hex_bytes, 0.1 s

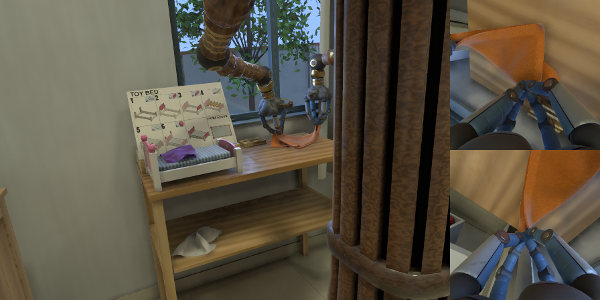R 438 297 1494, 0 100 0, -21 0 98, 0, tips 0 -5 176, 12 -1 180, 0 12 178, -12 1 178. L 233 313 1435, 26 94 23, -2 24 -97, 0, tips 0 12 178, 7 1 182, -3 -8 180, -16 -3 179. Base. Camera 1144, -2 26 97, 100 8 0

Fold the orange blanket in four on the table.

8047EE7D1800800800FFF8008008008008008008008008008008008008028077D0800800800FFF800800800800800800800800800800800800800800800
